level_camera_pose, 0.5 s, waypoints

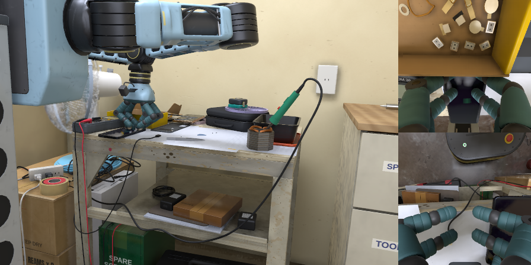R -170 191 973, -3 100 -6, -93 -1 36, 19, tips 19 -17 109, 19 18 109, -19 17 109, -19 -18 109. L -203 203 1123, -7 98 -18, 93 0 -38, 21, tips 18 20 130, 19 -18 130, -19 -19 130, -19 19 130. Base. Camera 841, 1 19 98, 100 -3 0
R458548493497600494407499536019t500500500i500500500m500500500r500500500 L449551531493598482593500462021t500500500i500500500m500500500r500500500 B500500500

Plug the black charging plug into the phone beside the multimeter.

R470549501498600495407500536017t500501500i500499500r500501500 L449552531493598482593500462034t500508501i500495501m500495501r500505501
